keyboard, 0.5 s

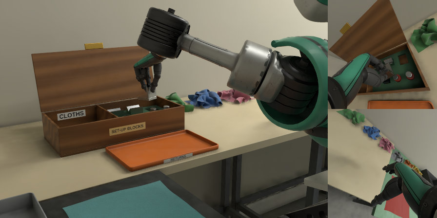R 564 299 1347, 0 100 0, -50 0 87, 96, tips 15 -12 123, 21 106 124, 4 106 125, -13 107 122, -28 104 102. L -52 273 1241, -2 100 3, 74 4 -67, 2, tips 15 -36 124, 24 -53 125, 7 -53 125, -10 -43 56, -22 -42 51. Base. Camera 434, 0 27 96, 100 1 0

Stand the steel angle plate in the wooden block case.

L> d12 f17 w68 i1 e14 x2 thumb -1 0 1 middle 0 1 -1
